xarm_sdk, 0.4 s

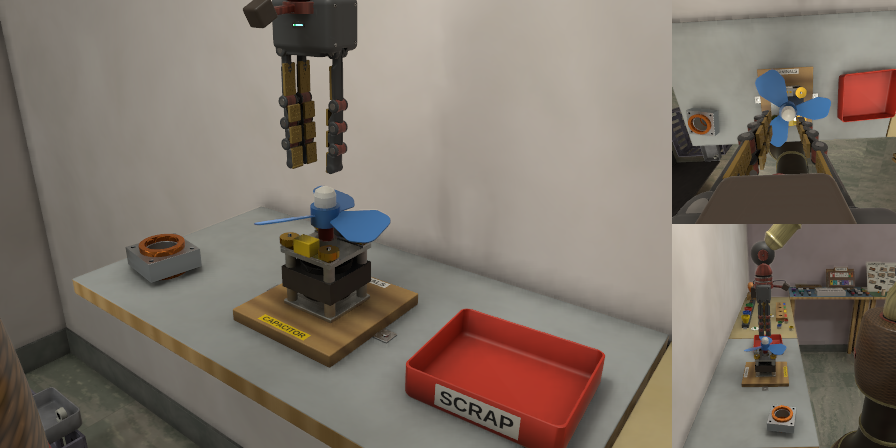R 573 173 224, 0 -1 -100, 23 -97 0, 40. Camera 171 -415 422, 54 75 -38, 80 -59 -1
arm.set_servo_cartesian([573.2, 172.7, 224.2, 179.7, 0.3, 13.3])
arm.set_gripper_position(260)

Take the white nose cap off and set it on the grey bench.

arm.set_servo_cartesian([576.0, 166.2, 201.8, 179.7, 0.3, 13.3])
